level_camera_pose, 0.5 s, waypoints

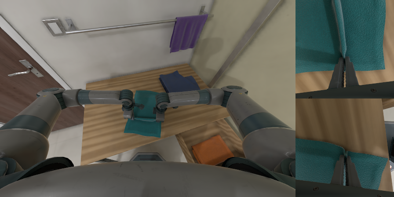R 77 688 292, -1 100 0, -9 0 -100, 6. L -115 688 310, 0 100 0, -9 0 -100, 5. Base. Head 0 54. Camera 1484, 0 82 58, 100 0 0
R519672323499600500491500400006 L471672328500600500491500400005 B500500500 E500500

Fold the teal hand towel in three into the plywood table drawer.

R520665324500600500492500400005 L471665329500600500492500400005
